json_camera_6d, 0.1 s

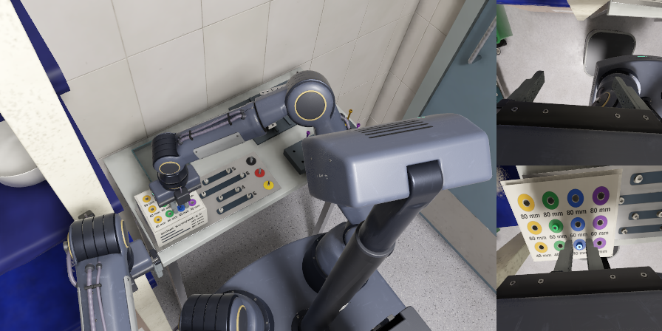R -173 102 1093, -2 57 82, 85 -42 31, 20. L -227 229 819, -4 54 84, 85 -42 31, 110. Base. Camera 1944, 4 -54 -84
{"right": {"position": [-0.173, 0.102, 1.093], "rotation": [-0.526, -0.705, 0.475, 0.850, -0.423, 0.313], "gripper": 0.020}, "left": {"position": [-0.227, 0.229, 0.819], "rotation": [-0.518, -0.729, 0.448, 0.855, -0.417, 0.309], "gripper": 0.110}, "base": [0.000, 0.000, 0.000]}

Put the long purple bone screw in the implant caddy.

{"right": {"position": [-0.167, 0.091, 1.084], "rotation": [-0.526, -0.704, 0.476, 0.850, -0.423, 0.314], "gripper": 0.020}, "left": {"position": [-0.227, 0.229, 0.819], "rotation": [-0.518, -0.729, 0.448, 0.855, -0.417, 0.310], "gripper": 0.110}, "base": [0.000, 0.000, 0.000]}
